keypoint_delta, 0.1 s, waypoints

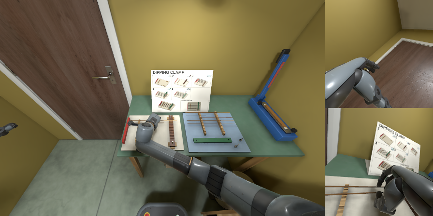R -71 604 442, -15 92 36, 51 -24 83, 2, tips 17 33 107, 25 60 109, 6 44 75, -13 40 66. L -483 255 184, 10 -10 99, 97 24 -8, 96, tips 17 13 122, 29 -106 123, 6 -107 125, -18 -107 121. Base. Head 0 46. Camera 648, 0 73 69, 100 0 0

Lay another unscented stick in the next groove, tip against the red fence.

R518472499499503490498501500t500500500i500501500m500500498r500500500 L499500499503500499504499501i500500500m500500500r500500500 B499500500 E501500
